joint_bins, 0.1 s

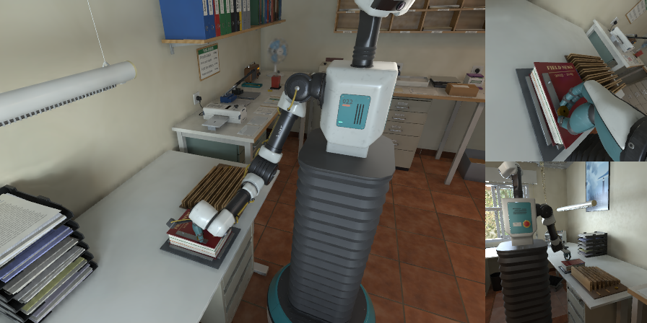R joints 14 18 73 -11 -112 128, 345 -456 96, 0 0 -100, -75 -66 0, 18, tips 14 30 124, 23 63 125, 6 62 125, -10 43 56, -22 42 51. Torso joints 439. Base. Camera 940 26 864, -77 -37 -51, -41 91 -4

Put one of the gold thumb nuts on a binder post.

126 128 130 127 129 125 10 126 120 130 129 132 129 128 131 129 128 128 128 128 128 128 128 128 128 128
